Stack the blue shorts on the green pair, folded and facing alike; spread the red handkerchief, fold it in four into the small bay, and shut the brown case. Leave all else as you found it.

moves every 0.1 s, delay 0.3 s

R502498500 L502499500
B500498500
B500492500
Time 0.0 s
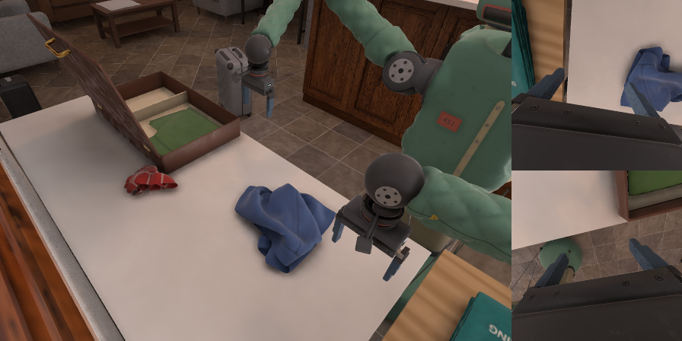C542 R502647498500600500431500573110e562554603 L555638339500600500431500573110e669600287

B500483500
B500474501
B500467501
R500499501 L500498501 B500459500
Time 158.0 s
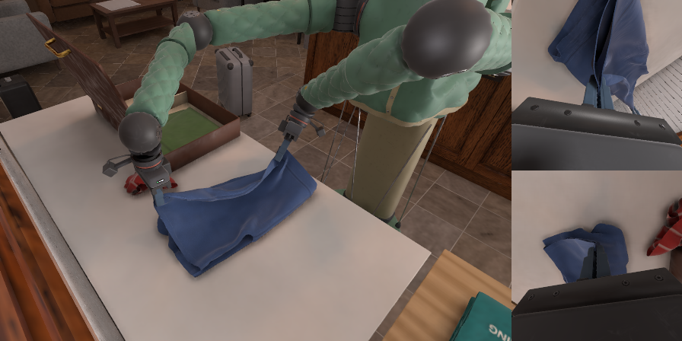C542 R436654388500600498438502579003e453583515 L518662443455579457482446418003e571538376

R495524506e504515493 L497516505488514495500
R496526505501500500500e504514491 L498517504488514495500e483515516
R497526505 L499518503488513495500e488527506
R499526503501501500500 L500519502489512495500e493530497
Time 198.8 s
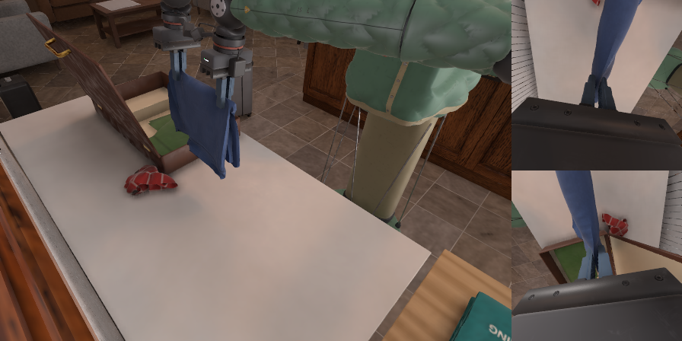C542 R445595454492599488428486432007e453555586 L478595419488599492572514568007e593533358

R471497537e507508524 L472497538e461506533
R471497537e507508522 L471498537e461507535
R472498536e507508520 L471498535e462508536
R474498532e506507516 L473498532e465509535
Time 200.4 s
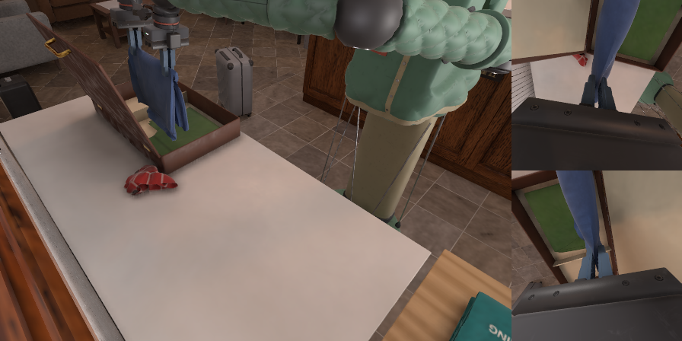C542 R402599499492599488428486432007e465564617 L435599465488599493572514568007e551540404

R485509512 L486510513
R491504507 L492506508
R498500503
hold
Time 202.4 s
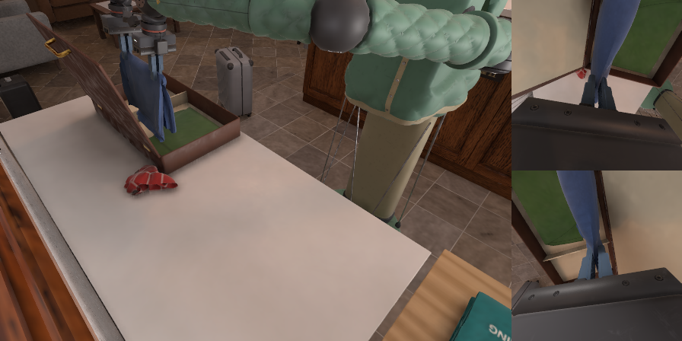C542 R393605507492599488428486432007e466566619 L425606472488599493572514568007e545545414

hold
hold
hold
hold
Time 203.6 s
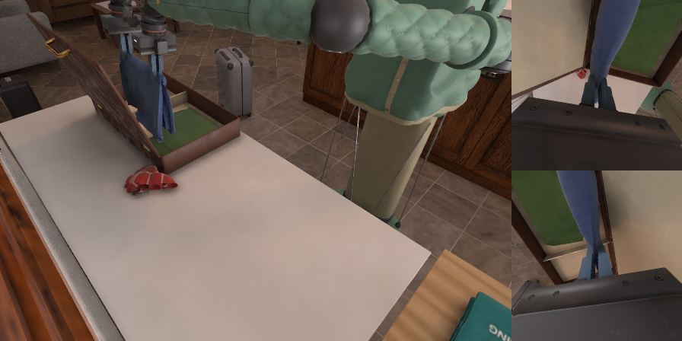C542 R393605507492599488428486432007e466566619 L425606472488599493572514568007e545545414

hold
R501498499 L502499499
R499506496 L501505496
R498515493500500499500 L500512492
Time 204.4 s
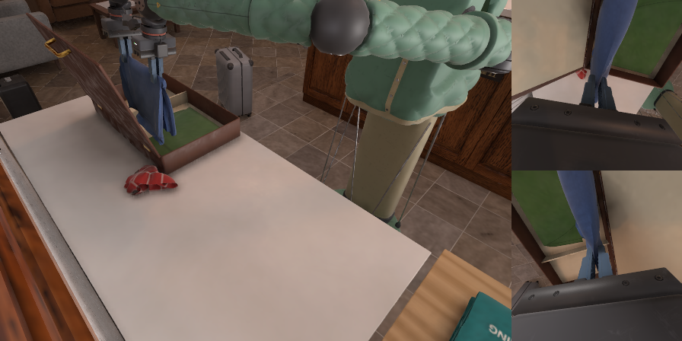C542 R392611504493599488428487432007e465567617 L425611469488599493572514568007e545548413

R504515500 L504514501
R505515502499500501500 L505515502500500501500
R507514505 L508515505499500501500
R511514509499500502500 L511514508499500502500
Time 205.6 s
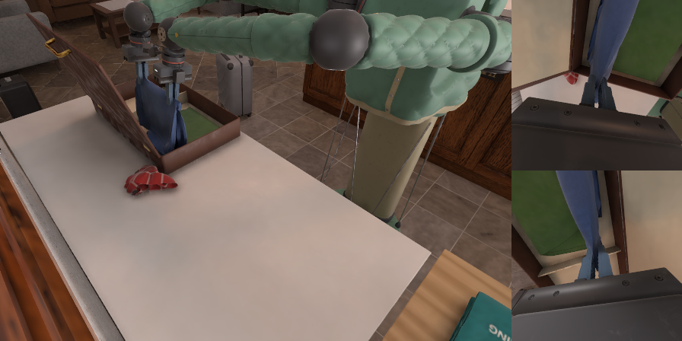C542 R401632512487598483429479433007e473573631 L435632477483598488571521567007e545553409

R516518514498500502500 L517518514498500503500e495507509
R516518514497500502500 L517517514498500502500
R516517514497500503500 L516517514498500502500
R517518514498500503500 L516518513498500502500
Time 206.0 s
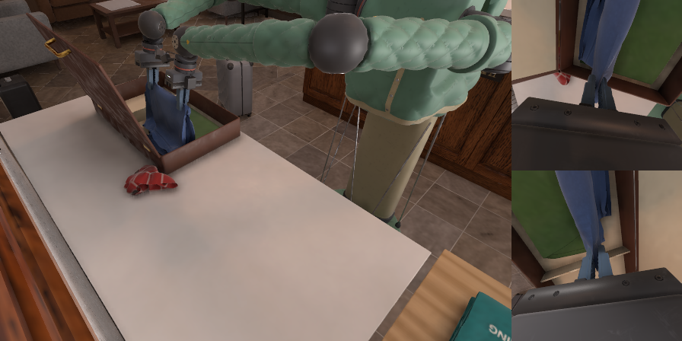C542 R407640518484597481429475434007e479575638 L441640483479597485570526567007e545554410

R516517513498500502500 L516518513498500502500
R515517512498500502500 L515517512498500502500
R514516512498500502500 L514517512498500503500e494507513
R513515511498500502500 L513515511
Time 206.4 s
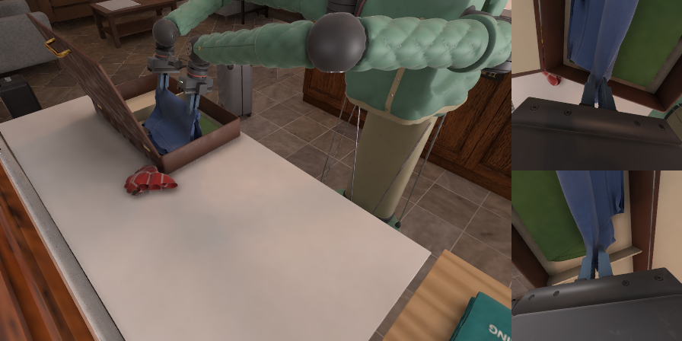C542 R413647523481596478430471434007e485575645 L446647488477596482569529566007e544555411

R513514511498500502500 L513514511498500502500
R513513510498500502500 L513514510498500502500e495522506
R512513510498500502500e507504506 L512513510498500502500e495531503
R511513508498500502500 L511513509e496527504
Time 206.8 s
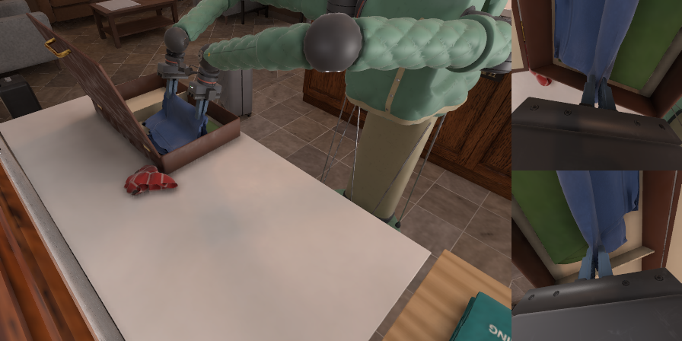C542 R418655528479595475431468435007e491576650 L451655493474594480568533566007e543556414

R511512508498500502500 L511513508499500502500e495520508
R511512510499500502500 L511512509498500502500e496522507
R511511509499500502500 L511512509498500502500e497531504
R511511508498500502500 L511512508e497527505
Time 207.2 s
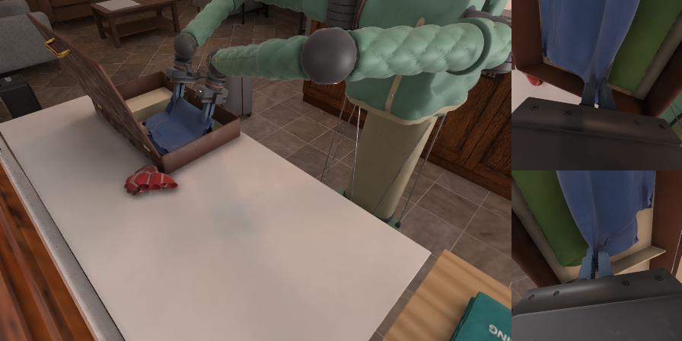C542 R422661532476593473432464436007e495577655 L455661497472593478567535565007e542564414

R509510507 L509510506499500502500
R509510507499500501500 L509510507499500502500
R509509507499500501500 L509509508499500502500e497515509
R508508506 L508508506499500501500e498520506
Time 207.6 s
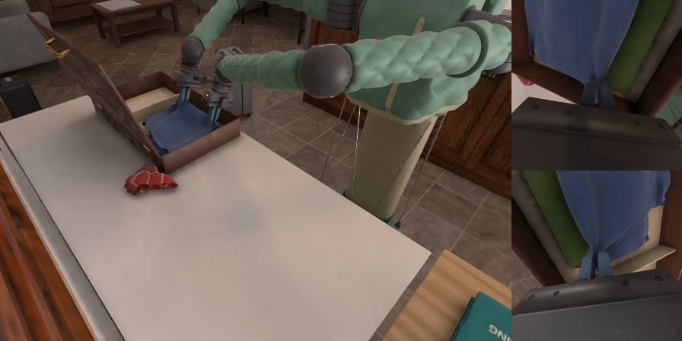C542 R426666536474592471433461437007e499576658 L459667500470592476567538564007e541572414

R506504503499500501500 L506504504e498515506
L503501501e498509506
Re496501497 Le498505506
hold
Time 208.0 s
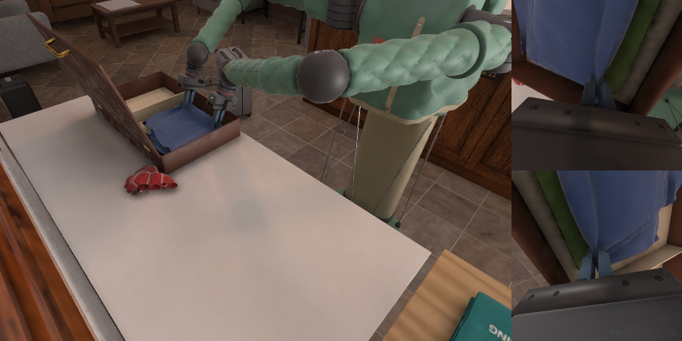C542 R429671539473592470433460437007e501576659 L462671503468591475566540564007e541577415

hold
hold
hold
R502499500
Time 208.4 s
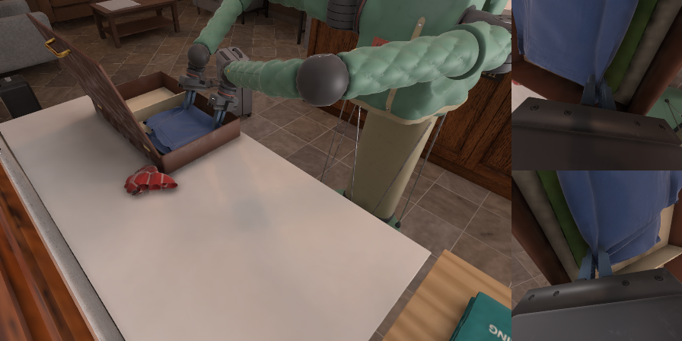C542 R429671538473591470433460438007e501577659 L462671504468591475566540563007e541577415

hold
hold
hold
R501499500500500500507 L501499499500500500510
R501499499501500500518 L501499499500500500518
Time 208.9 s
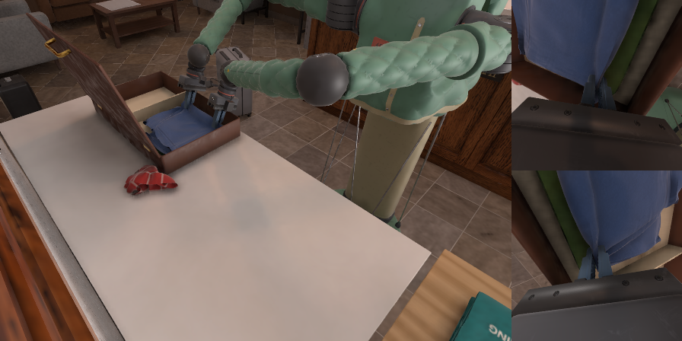C542 R429671539473591470433460438007e501577659 L462671503468591475566540564007e541577415

R501498499501500499500 L501499499501500499500
R501498499501500499506 L501499500501500499519
R501498500501500499500 L501499500501500499500
R502498500501500499500 L502498500501500499500
R502497501501500499500 L502496500501500499500
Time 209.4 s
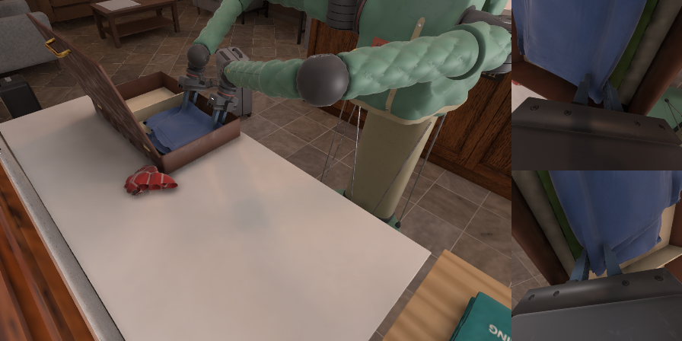C542 R429671538474592471433461437031e500577659 L462671503469592475566539564032e541577415

R503494502501500499500 L503494502501500499500
R505489503501500499500 L505489504501500499500
R507484505501500499500 L507484505501500499500
R508479506502500498500 L508480506502500499500
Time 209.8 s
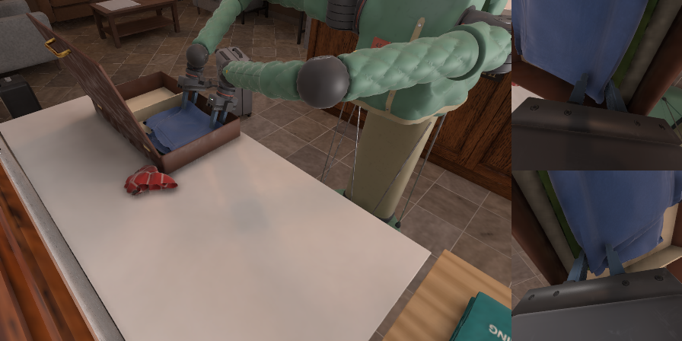C542 R429671539475593472432463437031e500577659 L462671503471593477567537564032e541578414

R508477505502500498500 L508478506502500498500
R506476503502500498500 L506477504502500498500
R504476502502500498500 L503476502502500497500
R502475501503500497500e496499498 L502474501503500497500e500493500
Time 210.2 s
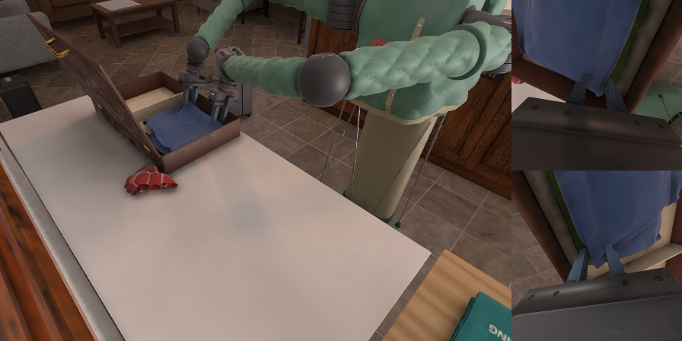C542 R431665541478594474431466436031e503576661 L464665505472594479567535565032e542575413

R501473500504499496500e493503495 L501472500504500496500e500492500
R501472499504499496500 L501472500504500496500
R501472498504500496506 L501473498503500496505
R499473494503500496500 L500473494503500497500
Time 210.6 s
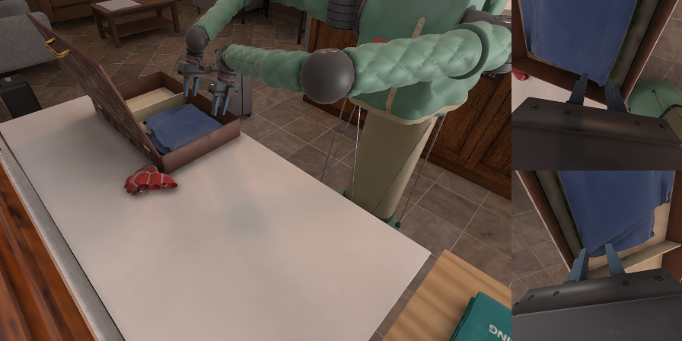C542 R432654542482596478430472434031e504576661 L465653506477596483569528566032e543570411

R496473489503500496512 L498474489503500497515
R494475482503500497500 L495476481503500497500
R491476476504500497513 L493476474503500496513
R490476470504500497500 L491476468504500497500
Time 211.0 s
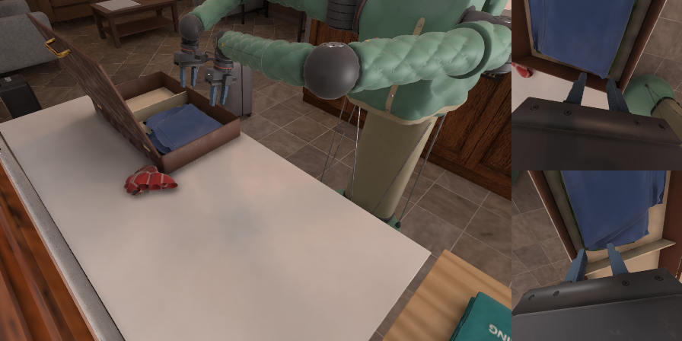C542 R431644540487597482429478433046e500576658 L465644505481597487570522567046e544568407

R489478470503500497500 L491479468503500497500e507496487
R493485480 L495486479
L500493493
hold
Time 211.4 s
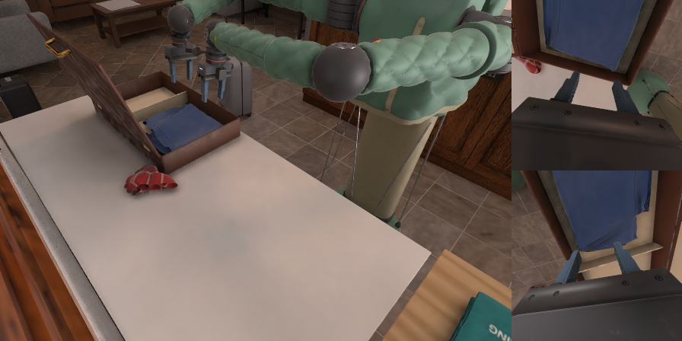C542 R427635530491599487428485432060e488575648 L461635494486599492571515568060e549566399

hold
R507498494 L506499479503500502500
R512499487 L509500457505500503500
R516499482 L511501443506500504500
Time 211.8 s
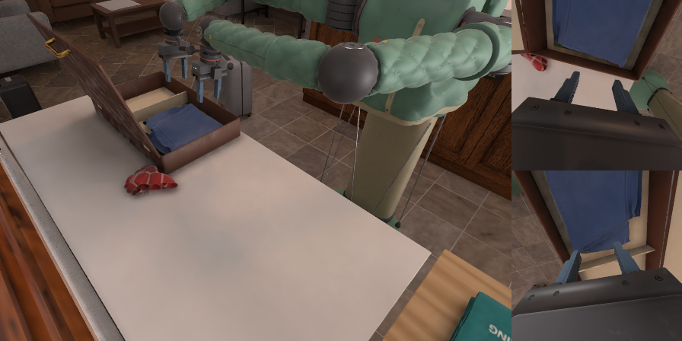C542 R426633527492599488428486432060e487575646 L460633490488599492572514568060e549564398

R516498483 L510502447506501504500e528513460
R515498487e492499492 L507503452506501504500e526514465
R514498488 L503503456506500503500e525517469
R514497487 L499504459506500503500e521517473
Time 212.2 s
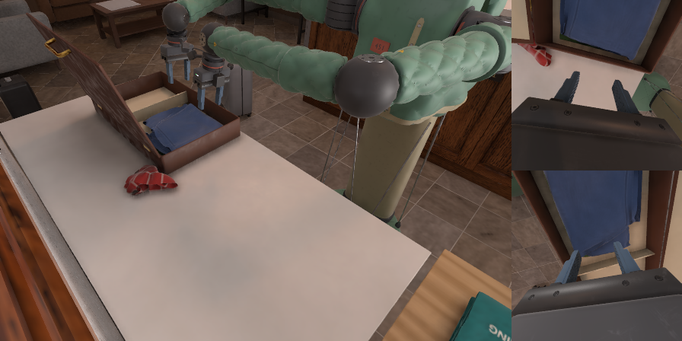C542 R430633521492599488428486432060e484575644 L463633474483599499571513569060e561568380

R516500486 L496508460505501503500
R516499485 L491507463506501503500
R515497484 L487506467506500504500
R516498484500500499500 L484509469506500504500
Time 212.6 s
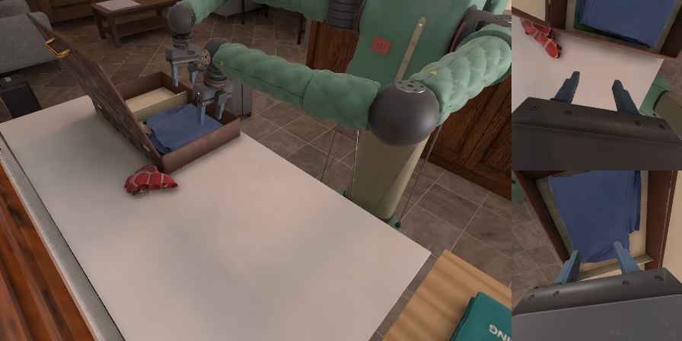C542 R436633516492599488428486432060e482575641 L464636456479597508571510569060e572574367

R517498485 L481510472506501504497e505521497
R517497486499500497500 L480515472506501503500e501523501
R518496485499500496500 L478518472506500503500e500526503
R519496485500499495500 L477522472507500504500e500530504
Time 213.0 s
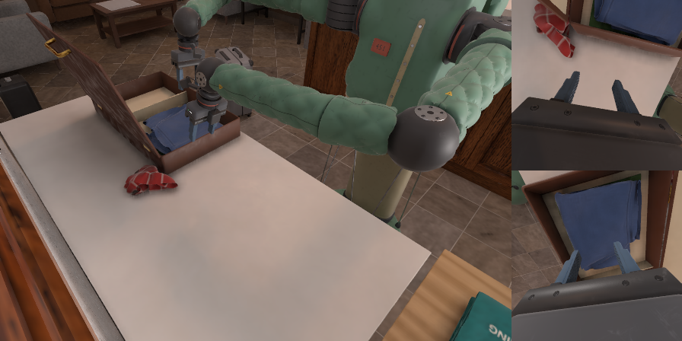C542 R442633509493599488428487432060e479574638 L458640441474595516571508570060e578582362

R519496484500499494500 L476523471507500504496
R519496485500499494500 L476525471506501503500
R520495485500500493500 L475527472506501503497
R520495485500500493500 L473528474507500504500
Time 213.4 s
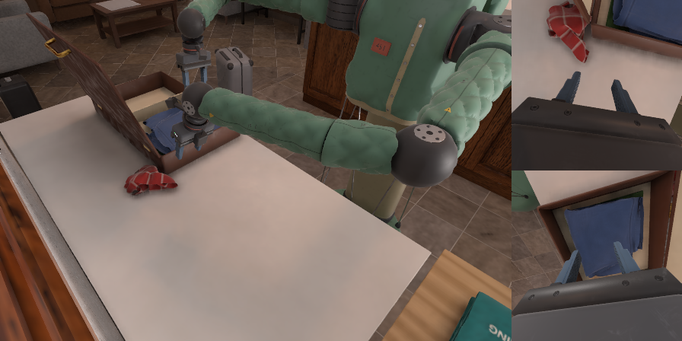C542 R449632503499599488428491432060e475574633 L448648429470592525572504570052e580592362

R519495486499499493500e489496484 L474529475506500504500e486529521
R513496491499499495500 L484518484
R506496497 L495505494501500501500
hold
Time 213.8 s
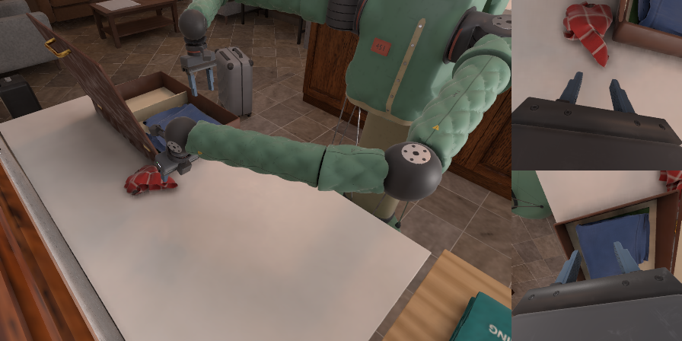C542 R457631497509599488427498431060e471573628 L436661418466588535572500569050e577604367

hold
hold
hold
hold
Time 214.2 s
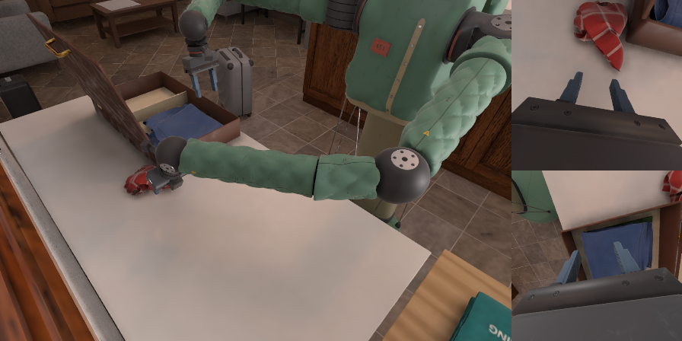C542 R459630495512598487428499431060e471573628 L433664415466587536572500569050e577605368

hold
R501498500
hold
L501498500
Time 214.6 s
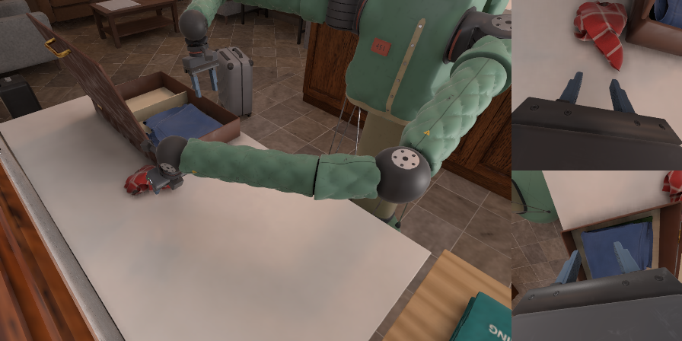C542 R458630495512598487428500431060e471573627 L433664415466587536572500569050e577605368

hold
L502500507499500499504
L504504520497500497500
L505507529495500496507
L505508529494500496500
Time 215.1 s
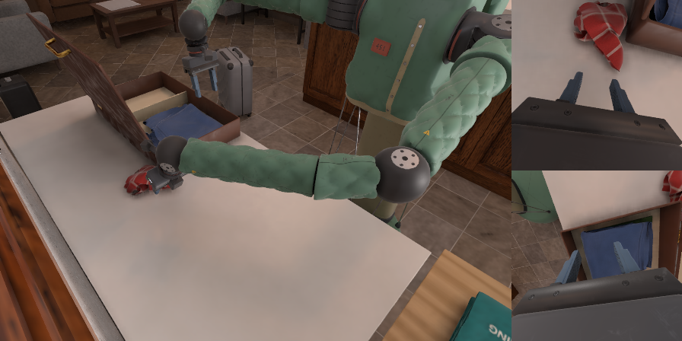C542 R458630495512598487428500431060e471573628 L433664415466587536572500569050e576605368

L503508525495500496500
L502510519496500496500
L500513514496500496500e481501522
L498516511496500497500
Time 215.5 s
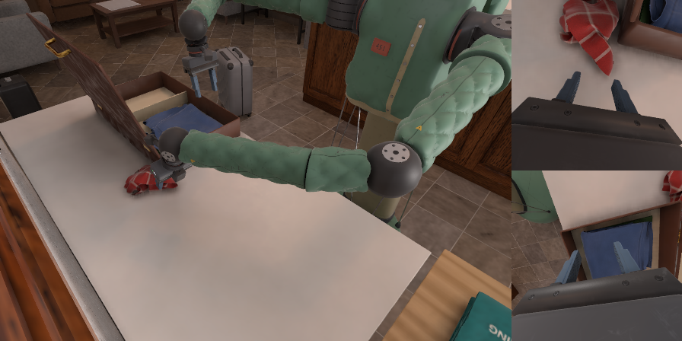C542 R458630495512598487428500431060e471573628 L434668426471591530572501569057e571603373

L496517509497500497500
R502499500 L498520507498500497500
L498516505498500498500
L499512504498500499500
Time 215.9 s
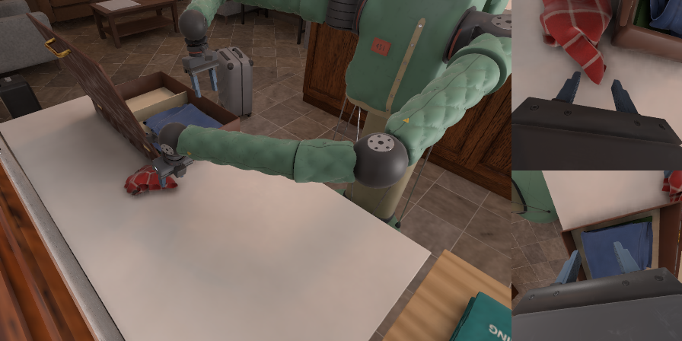C542 R458630495512598487428500431060e471572627 L433674431476594525572501569057e566604379

L500505501
L502501501
hold
L502498500500500500496
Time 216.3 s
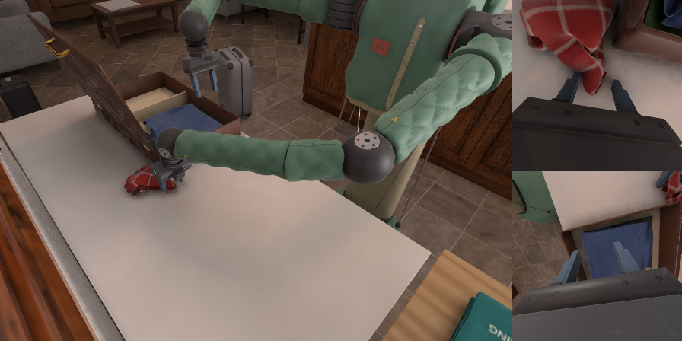C542 R458630495512598487428500431060e471572627 L432681433478595523572500569057e564606383

hold
hold
L501498501
L501498501500500500489
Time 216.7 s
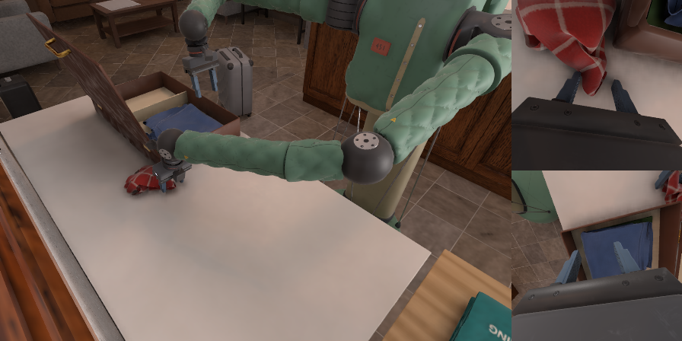C542 R458630495512598487428500431060e471572627 L432681433478595523572500569053e564606383

hold
hold
hold
L502499500500500501486
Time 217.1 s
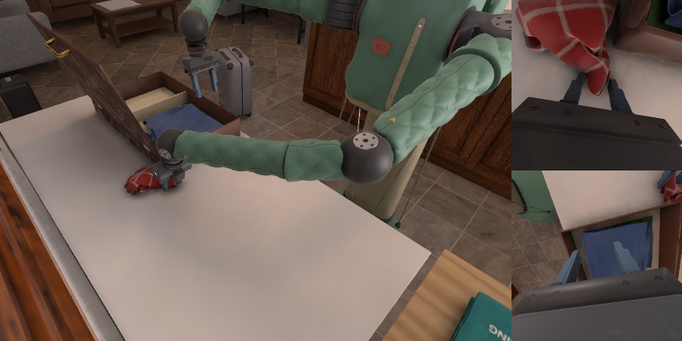C542 R458630495512598487428500431060e471572627 L432681434479595523572500569042e564606383

hold
hold
hold
L501498500500500500490
L501498500500500500490
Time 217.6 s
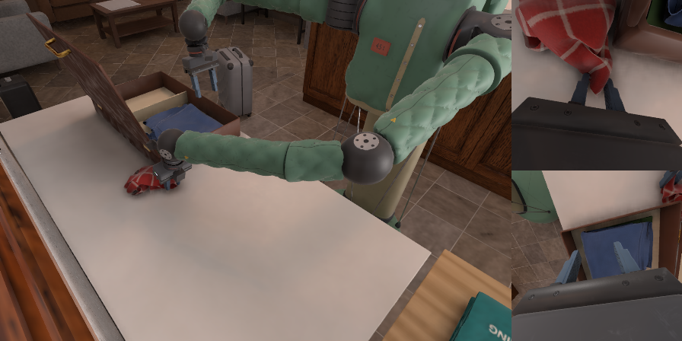C542 R458630495512598487428500431060e471572627 L432682434478595523572500569028e564606383

L501498500500500500496
hold
L502498500
hold
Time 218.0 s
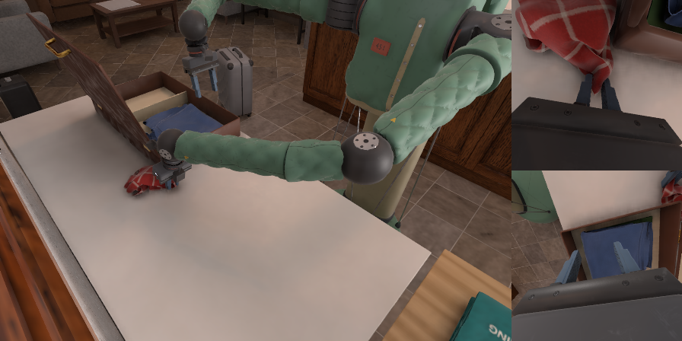C542 R458630495512598487428500431060e471572627 L432682434478595523572500569018e564606383

L502498500500500500493
hold
hold
hold
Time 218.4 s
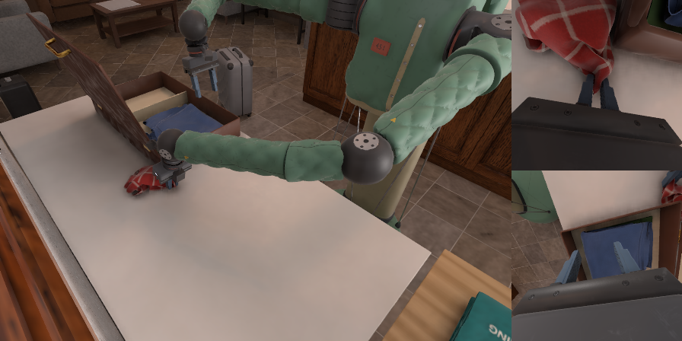C542 R458630495512598487428500431060e471572627 L432682433478595523572500569007e564606383

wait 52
L501497500
hold
hold
hold
L504493495499500500500
L507488490
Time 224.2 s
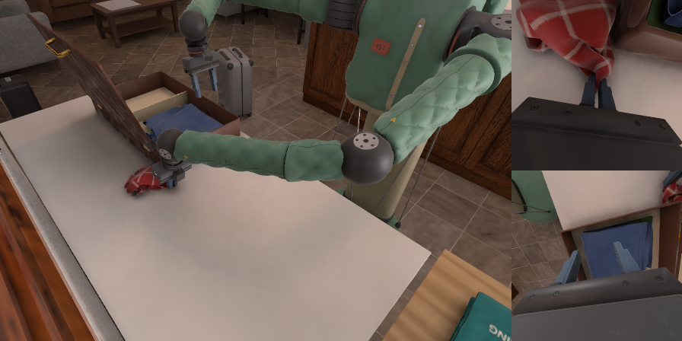C542 R458630495512598487428500431060e471572627 L432681433478595523572500569007e564606383

L509485486499500499500e500492497
L510484486
L510483487499500499500
L512483487499500499500
L513481486499500499500
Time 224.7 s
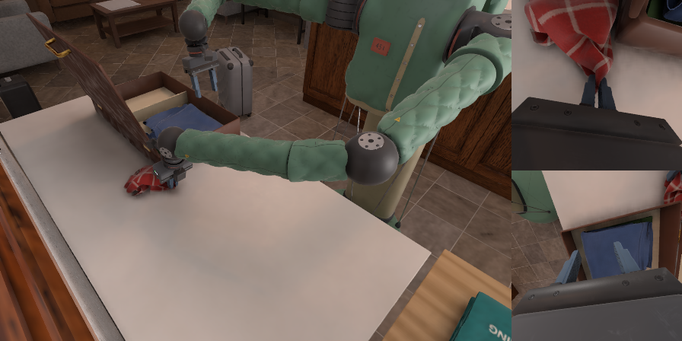C542 R458630495512598487428500431060e471572627 L434677429479595521572500569007e566602378

L514479486499500499500
L515478486498500498500
L517476484e505487491
L518474485499500499500e507485489
